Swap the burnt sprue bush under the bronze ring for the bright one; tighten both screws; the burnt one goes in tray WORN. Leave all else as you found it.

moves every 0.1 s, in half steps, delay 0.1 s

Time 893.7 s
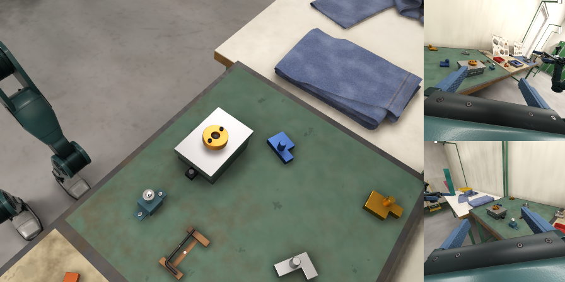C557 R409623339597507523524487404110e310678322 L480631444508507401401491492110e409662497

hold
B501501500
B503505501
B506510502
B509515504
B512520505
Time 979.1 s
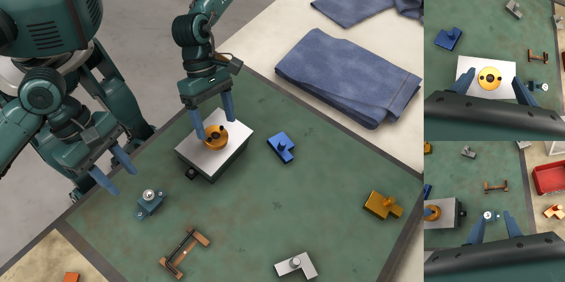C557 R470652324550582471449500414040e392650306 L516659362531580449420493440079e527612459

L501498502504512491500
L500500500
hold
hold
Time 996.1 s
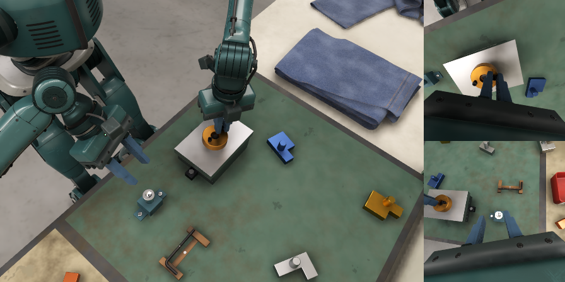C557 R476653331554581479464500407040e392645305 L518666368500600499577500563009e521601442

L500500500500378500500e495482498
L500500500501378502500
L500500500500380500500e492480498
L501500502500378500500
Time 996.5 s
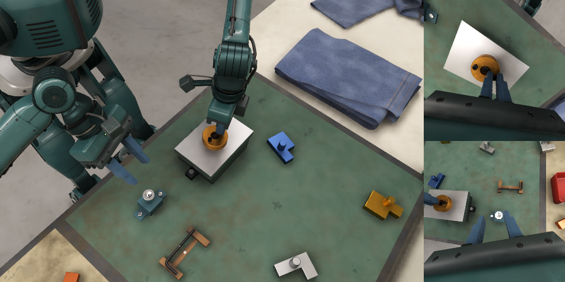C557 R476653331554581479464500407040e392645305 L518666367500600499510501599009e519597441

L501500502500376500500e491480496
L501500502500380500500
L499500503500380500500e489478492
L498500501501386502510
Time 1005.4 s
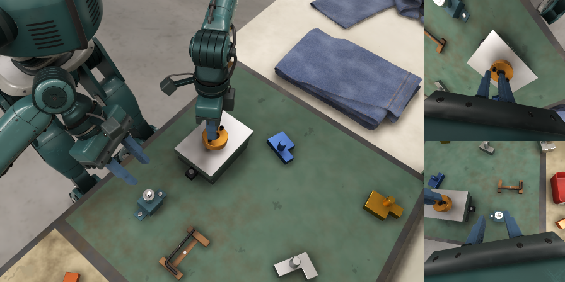C557 R476653331554581479464500407040e392645305 L513659360510598484534512593017e519594442

L501500502502602476500
L503500501503602473500e507504517
L504500503504600470500
L504500503506600469500
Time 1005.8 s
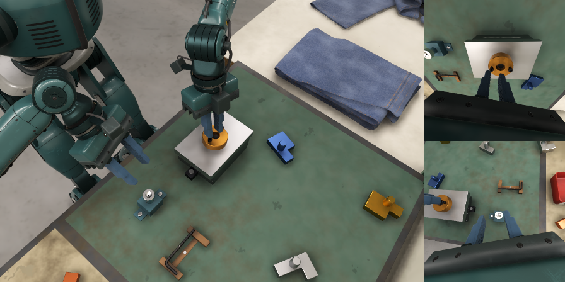C557 R476653331554581479464500407040e392645305 L514659361516596475593494536017e520595446

L504500503507600468500e505502518
L503500501508598466500
L501498502509598463540
L502500503510596460540e504500516
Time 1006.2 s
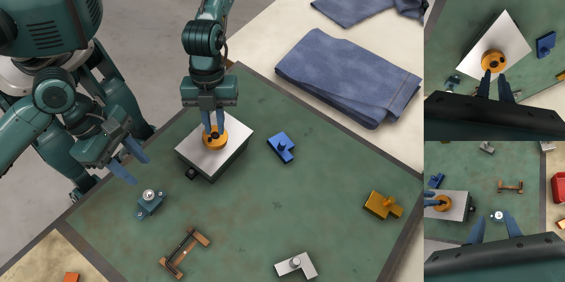C557 R476653331554581479464500407040e392645305 L514659361519593469592472474022e522596450

L504500503512596459540
L504500503513594458540e502494515
L503500501514594455540
L504498503515594453500
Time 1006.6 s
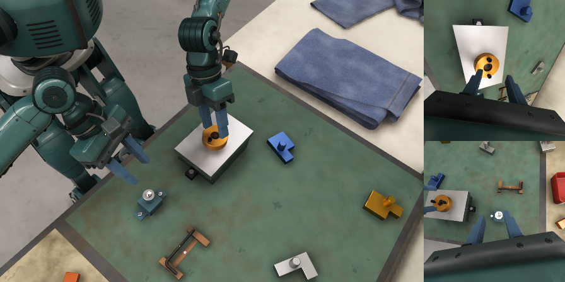C557 R476653331554581479464500407040e392645305 L515659361525588461531454417063e522595453

L504498503517592452500e499490514
L502500503518590451500
L501500502517590449500
L504500503518588446500e495486512
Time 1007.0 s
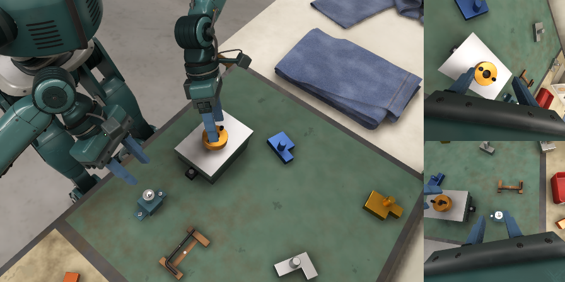C557 R475653331554581479464500407040e392645305 L515659362528584454465465413080e522594456

L504498503520584445500
L501498502519572453500
L501500502515556462500
L501500502508532477500
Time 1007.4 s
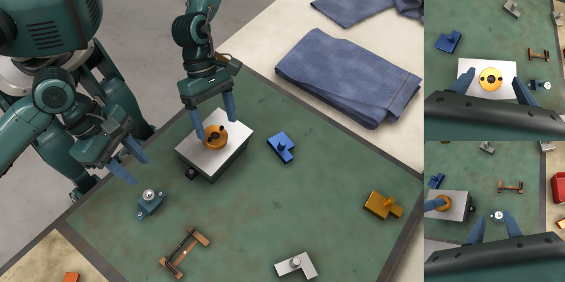C557 R476653331554581479464500407040e392645305 L516659362532580449418496443080e521591457

L501500502504514491500
hold
hold
L499510498
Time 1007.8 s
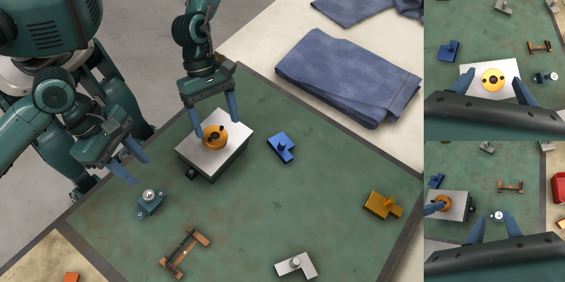C557 R476653331554581479464500407040e392645305 L516659362532579448415500448080e521591458

L498520497498498501500
L498526497
L497528499
L498532501
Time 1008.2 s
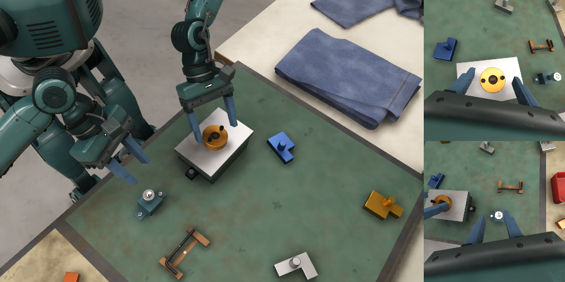C557 R476653331554581479464500407040e392645305 L516664362532579448415500447080e522593456

L500530500e503510489
L500524500
L500514500
L500508500
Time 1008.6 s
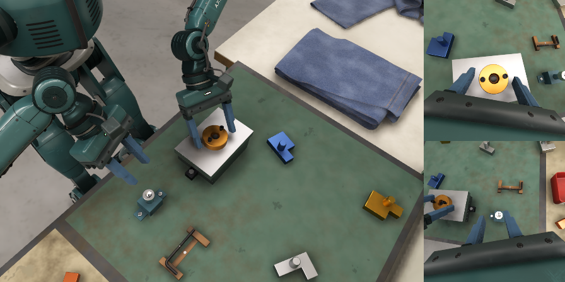C557 R476653331554581479464500407040e392645305 L516669362532579448415500447080e523595454

hold
hold
L500500500500500500460
L500500500500500500460
L500500500500500500460
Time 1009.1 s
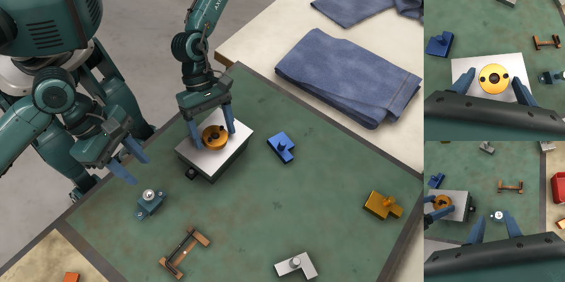C557 R476653331554581479464500407040e392645305 L516669362532579448415500447065e523596454

L500500500500500500460
L500500500500500500460
L500500500500500500490
L500500500500500500490
L500500500500500500490
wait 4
L500496500
L500490500
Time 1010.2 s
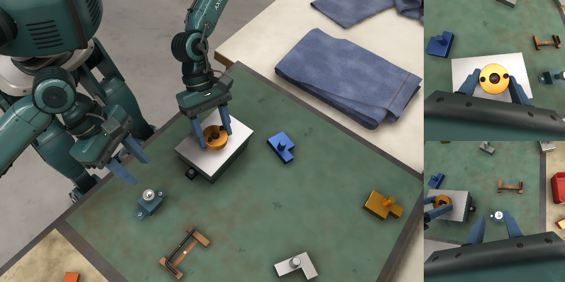C557 R476653331554581479464500407040e392645305 L516669362532579448415500447059e523596454

L500484500
L500482500
L500486500
hold
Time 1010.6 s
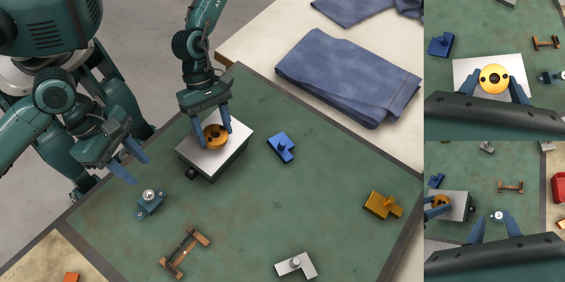C557 R476653331554581479464500407040e392645305 L516668362532580449415500447059e522595455

hold
hold
hold
hold
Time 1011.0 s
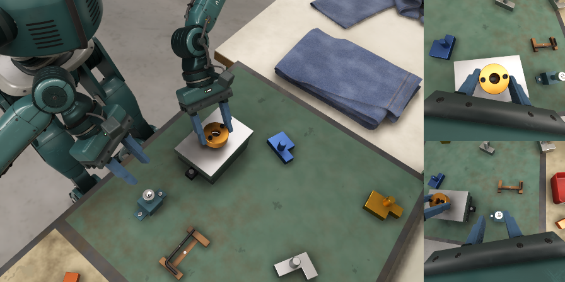C557 R476653331554581479465500407040e392645305 L516666362532579448415500447059e522594455

L498488501
R501500502 L500472504
R510500510500498500500 L509464511
R526504522500494500500 L523468521
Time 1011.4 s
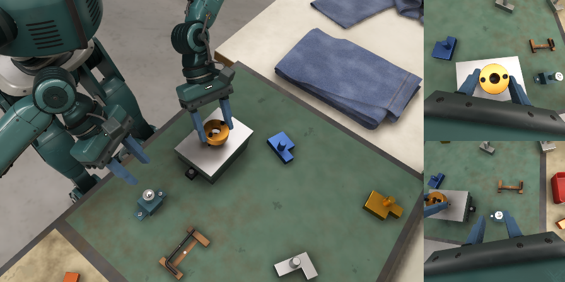C557 R477653332555581480465500406040e393645305 L517661363532579448415500447059e522592458

R549508543499490498500 L546476541
R569510562499486498500 L565482558
R580510574499484498500 L577486567e501510587
R583510575499484498500 L578486566e496512587
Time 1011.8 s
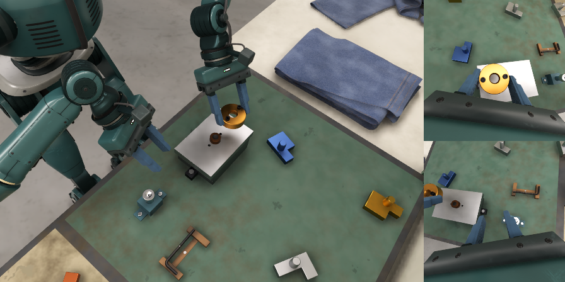C557 R492656346557581486475500403040e408646310 L531657375532579448415500447059e523593473

R583512575500484496500 L576486565e494516579
R583510575500482496500 L568486560e492518568
R579510571500484496500 L551490547e492514548
R568512560498486497500 L532494528
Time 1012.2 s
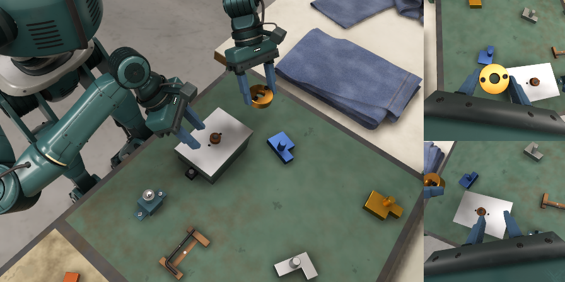C557 R510658361560580492487500401040e424646319 L544655387532579448415500447059e521596488

R545518539498490497500 L514494513
R523526521501494497500 L505496504
R508522507
R504514503 L499498498
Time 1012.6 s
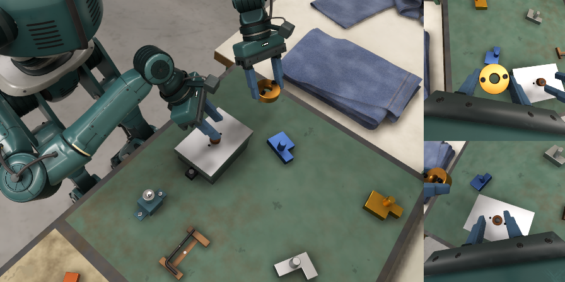C557 R515662365561579494491500400040e428648323 L546655388532579448415500447059e521597489

hold
hold
R499500498
hold
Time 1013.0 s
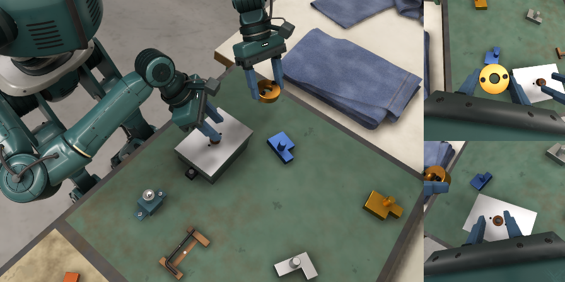C557 R515663365561579494491500400040e428648323 L546655388532579448415500447059e521597489

hold
hold
R497508499
R496516497
R498520497
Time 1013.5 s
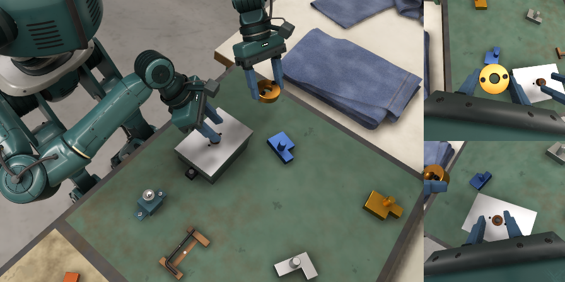C557 R514665365561579494491500400040e427649323 L546655388532579448415500447059e521597489

R499520498498502501500
R499522498
R498520501500500500500
R499514498
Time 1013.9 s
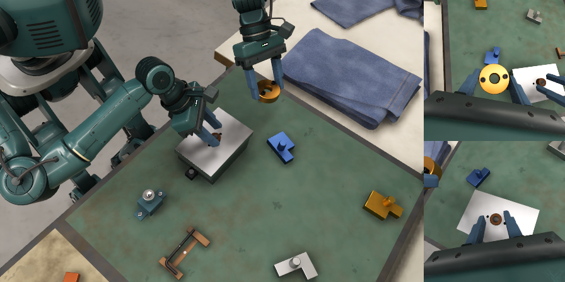C557 R514670364561579494490500401040e426651323 L546655388532579448415500447059e521597489

R500506500
hold
hold
R500500500500500500460
hold
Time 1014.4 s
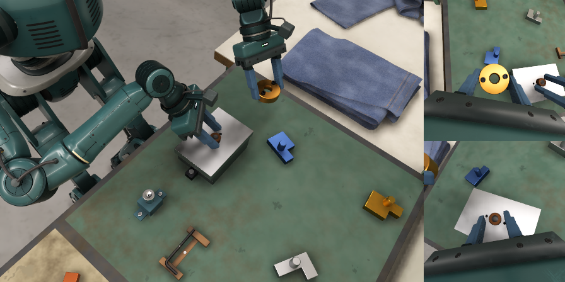C557 R514670364561579494490500401040e426652323 L546655388532579448415500447059e521597489

hold
hold
hold
hold
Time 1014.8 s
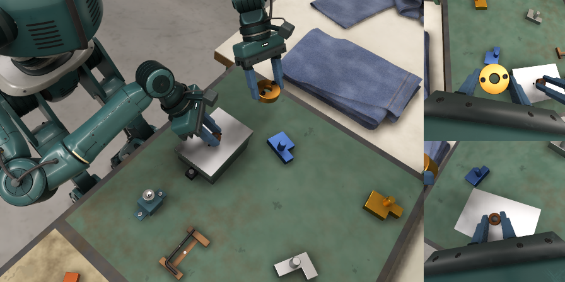C557 R514670364561579494490500401025e426652323 L546655388532579448415500447059e521597489

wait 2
R498490501
R498478501
R500460500
R500446500
R495440496500502500500
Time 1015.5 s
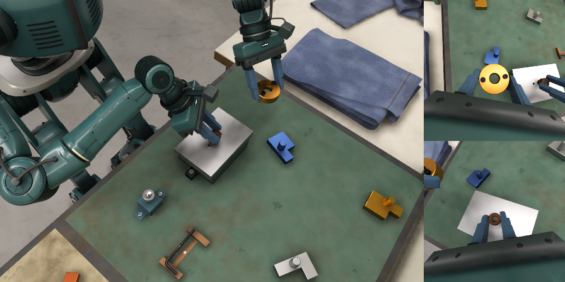C557 R514664364561579494490500400025e428648323 L546655388532579448415500447059e521597489

R492444486500504500500
R481460458500510500500
R469478428500516500500
R457494403500522500500
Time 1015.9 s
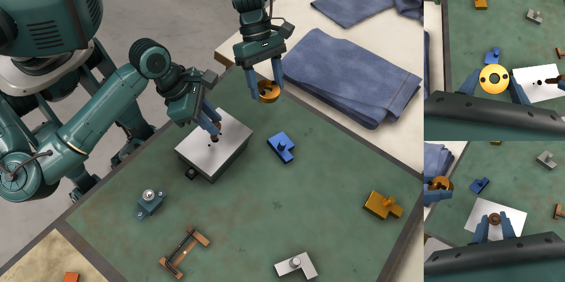C557 R511654358561579490485500401025e425644319 L546655388532579448415500447059e521597489

R451504388500526500500
R449506380500526500500
R448508382500526500500
R448508382500528500500
